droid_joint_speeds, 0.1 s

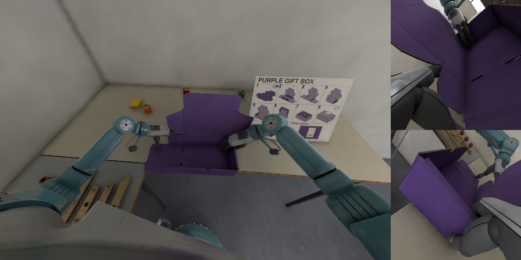R joints 56 18 -54 72 79 -72 -72, 516 -50 801, 13 4 -99, -25 97 0, 10, tips 16 48 121, 21 72 125, 4 74 123. L joints 11 36 -4 103 71 -64 -46, 464 256 804, 14 -18 -97, -60 77 -22, 96, tips 22 18 120, 27 -144 95, 4 -154 102. Torso joints 285. Base. Head 17 50. Camera 149 21 1335, 61 19 -77, 30 -96 0

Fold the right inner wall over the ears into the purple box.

[-0.05, 0.03, 0.07, -0.01, 0.10, 0.03, -0.07, 1.00, 0.005, 0.030, -0.015, -0.001, -0.027, -0.010, 0.000, -0.030, 0.000, 0.00, 0.00, 0.00, 0.00, 0.00, 0.00, 0.00, 0.00, 0.000, 0.000, 0.000, 0.000, 0.000, 0.000, 0.000, 0.000, 0.000, 0.000, 0.000, 0.000, 0.00, 0.00, 0.00]
